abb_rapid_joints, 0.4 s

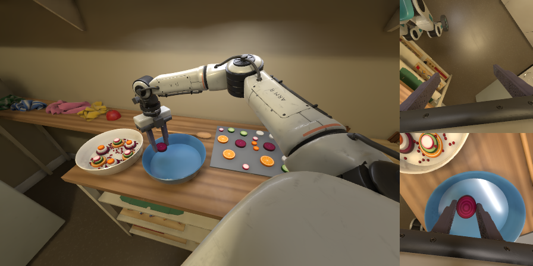R joints 105 31 -114 72 -72 79 34, 566 -227 939, -1 -1 -100, 4 -100 0, 46. L joints 14 136 3 93 137 -103 5, 305 447 1234, 0 0 -100, 0 100 0, 128. Torso joints 363. Base. Head -43 38. Camera 134 -58 1345, 58 -54 -61, -68 -73 0
T_ROB_R: MoveAbsJ [104.9,30.9,-114.4,71.6,-72.2,79.4,33.7], vmax, fine, tool0;
T_ROB_R: g_MoveTo 45.9;
T_ROB_L: MoveAbsJ [14.0,136.1,2.8,93.4,137.1,-103.3,4.5], vmax, fine, tool0;
T_ROB_L: g_MoveTo 128.0;
Set_torso [363.0];
Set_base [0.0,0.0,0.0];
Set_head [-43.1,37.8];

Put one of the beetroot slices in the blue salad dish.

T_ROB_R: MoveAbsJ [104.0,28.8,-113.7,68.6,-72.0,79.1,33.1], vmax, fine, tool0;
T_ROB_R: g_MoveTo 44.3;
T_ROB_L: MoveAbsJ [14.0,136.1,2.8,93.4,137.2,-103.4,4.5], vmax, fine, tool0;
Set_head [-43.0,37.8];
